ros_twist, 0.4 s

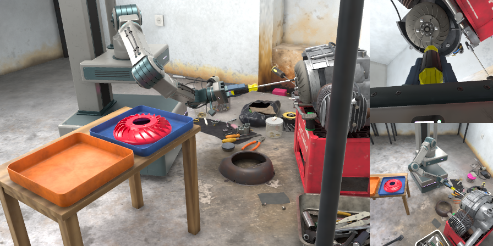R 555 1 373, 98 12 18, 7 62 -79, 31. Base. Camera 746 -1589 952, -25 87 -42, 97 25 -6

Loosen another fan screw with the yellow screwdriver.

twist: {linear: {x: -0.001, y: 0.009, z: 0.002}, angular: {x: 0.01, y: 0.01, z: 0.02}}
gripper: {position: 0.021}
cmd_vel: {linear: {x: 0.000, y: 0.000}, angular: {z: 0.000}}
